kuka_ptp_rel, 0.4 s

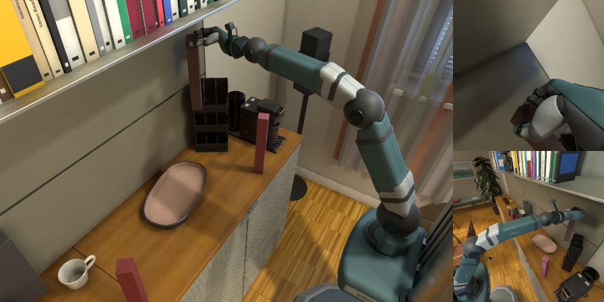R joints 8 27 61 10 80, 829 -65 1391, 85 49 -21, 51 -86 5, 33, tips 16 21 124, 21 69 126, 4 69 125. Torso joints 591. Camera 144 767 1852, 41 -62 -66, -83 -55 0

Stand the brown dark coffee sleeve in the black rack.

PTP_REL {A1 0.11, A2 0.48, A3 -0.44, A4 -0.56, A5 -1.00}
GRIP(18.8)
